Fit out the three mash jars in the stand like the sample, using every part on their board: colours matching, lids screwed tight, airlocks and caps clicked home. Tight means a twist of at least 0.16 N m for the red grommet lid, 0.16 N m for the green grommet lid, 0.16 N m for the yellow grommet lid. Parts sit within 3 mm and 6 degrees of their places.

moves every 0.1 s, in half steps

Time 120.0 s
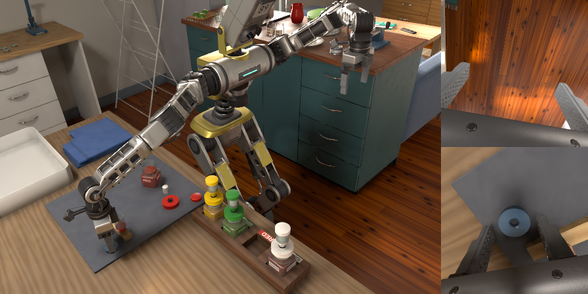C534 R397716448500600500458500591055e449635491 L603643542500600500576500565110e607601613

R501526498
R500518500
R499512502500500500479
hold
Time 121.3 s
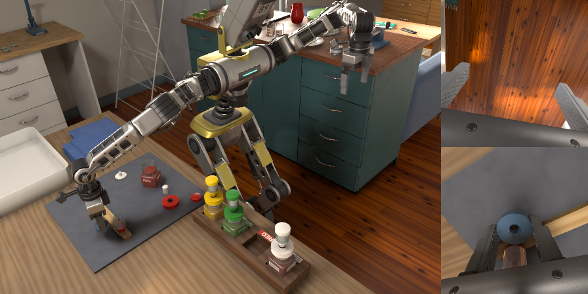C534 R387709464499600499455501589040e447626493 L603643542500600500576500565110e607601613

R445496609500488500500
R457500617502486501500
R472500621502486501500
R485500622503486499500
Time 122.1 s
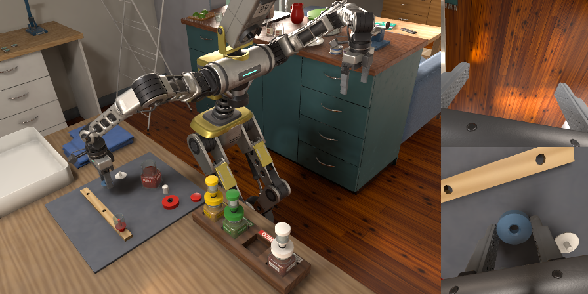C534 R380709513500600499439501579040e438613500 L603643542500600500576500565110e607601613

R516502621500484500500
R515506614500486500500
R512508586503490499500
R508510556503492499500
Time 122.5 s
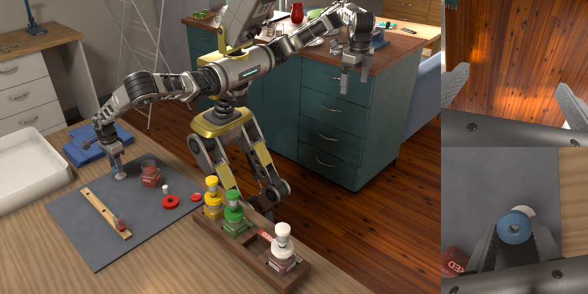C534 R383710538500600499431500572040e431612504 L603643542500600500576500565110e607601613

R504506526
R500502509
hold
hold
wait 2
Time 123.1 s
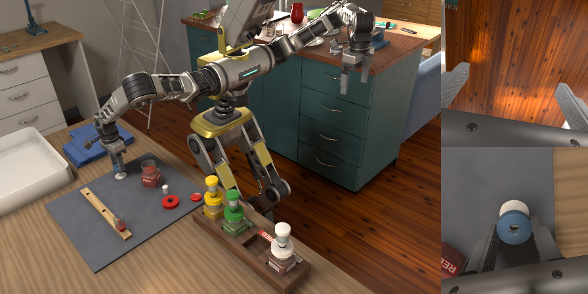C534 R383711540500600500430500571040e429613505 L603643542500600500576500565110e607601613

R499500497
hold
hold
hold
R500516500
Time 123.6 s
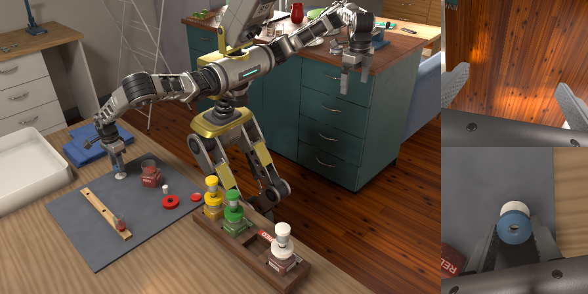C534 R383711540500600500430500571040e429613505 L603643542500600500576500565110e607601613

R500532500
R500536500
R500530500
R500520500
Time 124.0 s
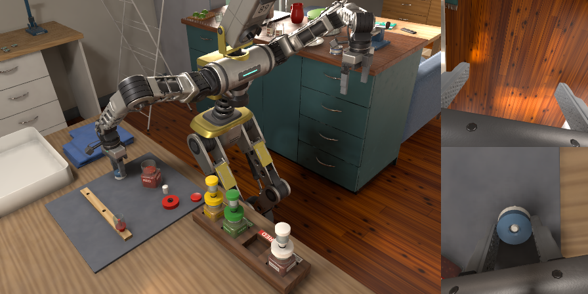C534 R383717540500600500430500571040e426616506 L603643542500600500576500565110e607601613

R500514500
hold
R500502500499500502510
R500500500500500500507
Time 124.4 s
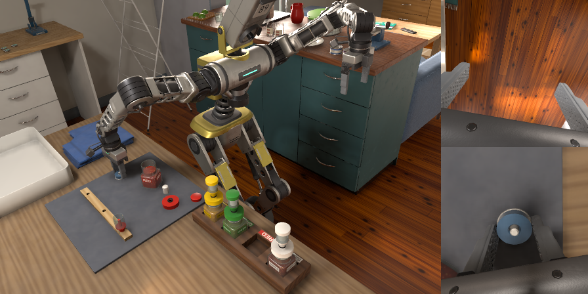C534 R383720540500600500430500571051e425617506 L603643542500600500576500565110e607601613

hold
R500490500
R500484500
R500488500
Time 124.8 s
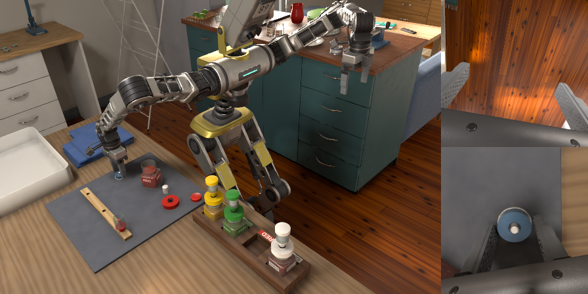C534 R383718540500600500430500571047e426616506 L603643542500600500576500565110e607601613

R500496500500500500460
R500500500500500500460
R500500500500500500488
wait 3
R500498500
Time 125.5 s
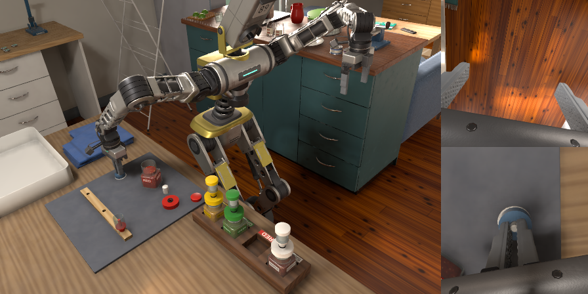C534 R383717540500600500430500571008e426616506 L603643542500600500576500565110e607601613

R500480500
R500458500
R504424500500496500500
R511400496500492500500
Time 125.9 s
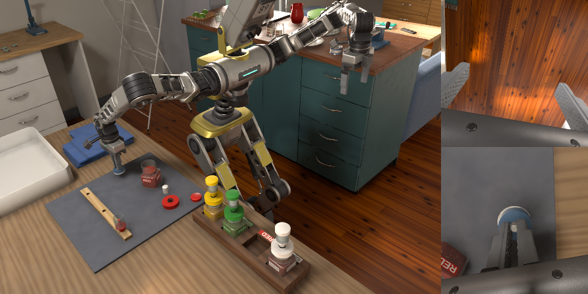C534 R384708540500600500429500570008e431612504 L603643542500600500576500565110e607601613

R528396486500488500500
R549408478500486500500
R574434467500484500500e606466488
R593462458501482498500
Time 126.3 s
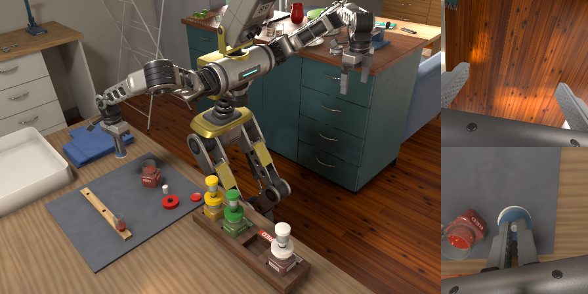C534 R394688535499600499422500563008e451603502 L603643542500600500576500565110e607601613

R604486452501482498500
R604500454501482498500
R578508467500486500500
R548512480500492500500
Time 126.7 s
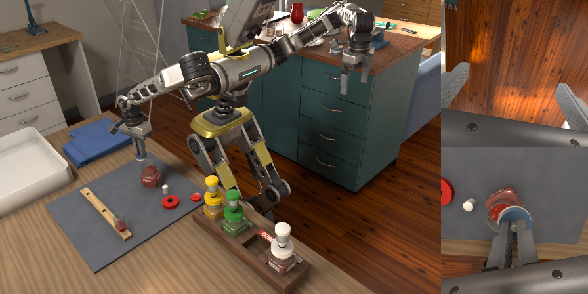C534 R414687526499600500415499552008e475600503 L603643542500600500576500565110e607601613

R522510490
R507504494
R501500498499500497500
hold
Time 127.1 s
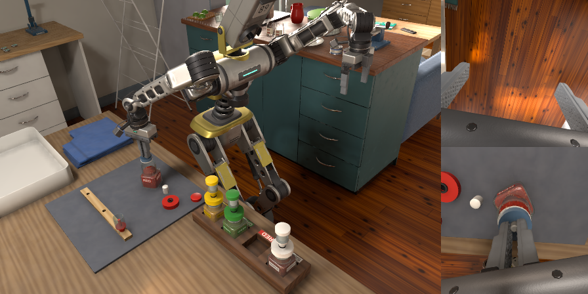C534 R417688525500600500414500551008e478600504 L603643542500600500576500565110e607601613

R500502500
R503514499
R503526499
R502530501
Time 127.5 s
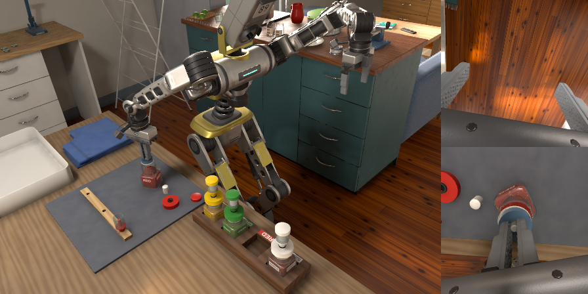C534 R418691524500600500414500551008e476601503 L603643542500600500576500565110e607601613

R502528501
R500524500
R500520500
R500518500
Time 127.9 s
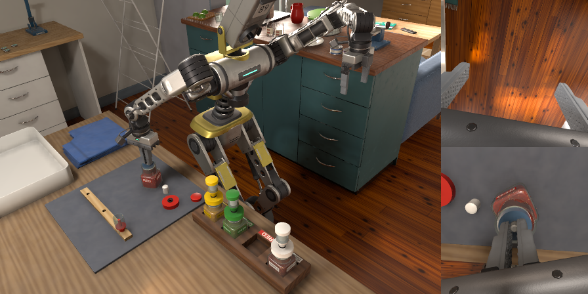C534 R418697525500600500414500551008e473602502 L603643542500600500576500565110e607601613

R500518500
R500514500
R500510500
hold
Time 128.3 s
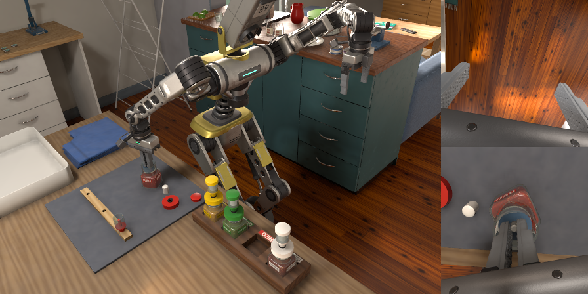C534 R418700525500600500414500551008e471603501 L603643542500600500576500565110e607601613

R500502500500500500507
hold
hold
hold
R500496500
